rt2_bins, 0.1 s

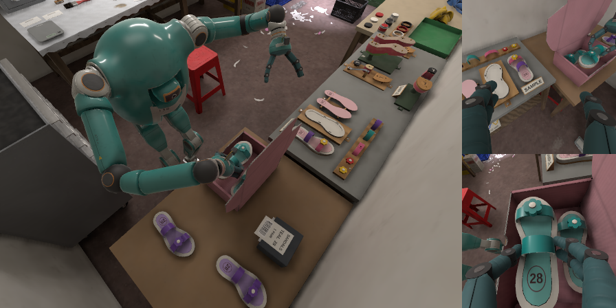R 543 -27 887, -11 63 -77, 99 3 -12, 48, tips 0 -33 145, 12 30 146, -12 34 147. L 467 367 1023, 64 -41 -65, -58 -81 -5, 126, tips 0 75 145, 12 -74 147, -12 -74 147. Base. Camera 803 -327 1627, -34 38 -86, 73 68 1

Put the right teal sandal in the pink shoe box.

0 127 128 117 128 128 128 188 128 128 128 128 128 128 128 128 128 128 128 128 128 128 128 0 128 128 128 128 128 128 128 128 128 128 128 128
